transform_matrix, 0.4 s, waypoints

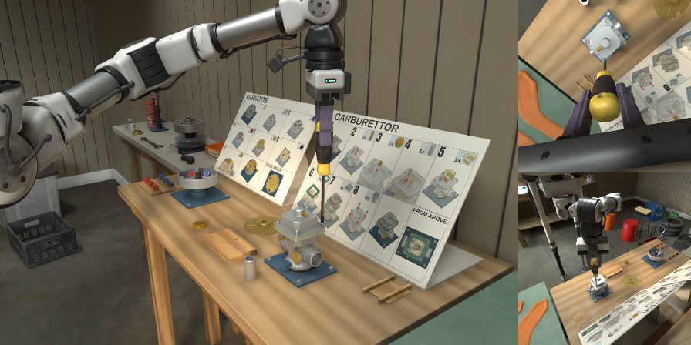R 774 -25 280, 1 0 -100, 40 91 1, 31. Base. Camera 341 -644 462, 41 85 -32, 90 -44 -3
matrix: -0.915 0.404 0.013 0.774 0.404 0.915 0.001 -0.025 -0.011 0.006 -1.000 0.280; gripper: 0.031
base: 0.000 0.000 0.000

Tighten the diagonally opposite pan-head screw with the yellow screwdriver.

matrix: -0.935 -0.355 0.013 0.774 -0.355 0.935 0.004 -0.024 -0.014 -0.001 -1.000 0.285; gripper: 0.022
